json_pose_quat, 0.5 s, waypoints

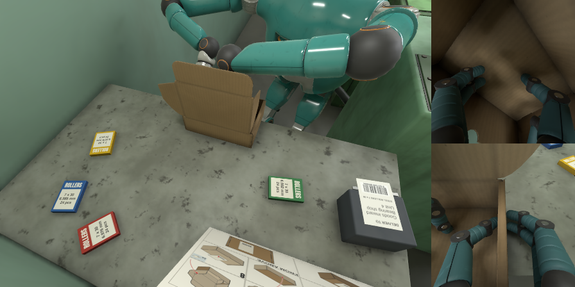R 553 -130 832, 74 28 -61, 39 -92 4, 10, tips 0 -14 143, 12 13 145, -12 13 145. L 474 -19 819, 0 0 -100, 91 -41 0, 62, tips 0 40 146, 12 -39 146, -12 -39 146. Base. Camera 853 309 1378, -39 -43 -81, -69 73 -5
{"right": {"position": [0.553, -0.130, 0.832], "rotation": [0.069, -0.879, -0.187, -0.433], "gripper": 0.010, "thumb": [0.000, -0.014, 0.143], "index": [0.012, 0.013, 0.145], "middle": [-0.012, 0.013, 0.145]}, "left": {"position": [0.474, -0.019, 0.819], "rotation": [0.001, -0.838, -0.545, 0.001], "gripper": 0.062, "thumb": [0.000, 0.040, 0.146], "index": [0.012, -0.039, 0.146], "middle": [-0.012, -0.039, 0.146]}, "base": [0.000, 0.000, 0.000]}

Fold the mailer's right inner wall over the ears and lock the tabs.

{"right": {"position": [0.552, -0.133, 0.847], "rotation": [0.069, -0.908, -0.181, -0.372], "gripper": 0.030, "thumb": [0.000, -0.026, 0.145], "index": [0.012, 0.024, 0.146], "middle": [-0.012, 0.024, 0.146]}, "left": {"position": [0.474, -0.019, 0.805], "rotation": [-0.002, -0.838, -0.546, -0.001], "gripper": 0.066, "thumb": [0.000, 0.043, 0.146], "index": [0.012, -0.040, 0.147], "middle": [-0.012, -0.041, 0.148]}}
